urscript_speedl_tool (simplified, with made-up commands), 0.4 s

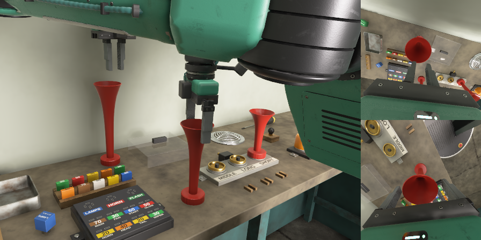R 49 224 640, 1 100 0, 26 0 -97, 104. L -179 108 820, 0 100 1, 76 0 65, 25. Base. Camera 412, 1 30 95, 100 -4 0

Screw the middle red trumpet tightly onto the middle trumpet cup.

right: speedl(in_tool([-0.001, -0.001, 0.000, 0.00, 0.00, 0.00]), a=5)
right: rq_move(89)
left: speedl(in_tool([0.000, 0.000, 0.000, 0.00, 0.00, 0.00]), a=5)
left: rq_move(198)
set_base([0.000, 0.000, 0.000])
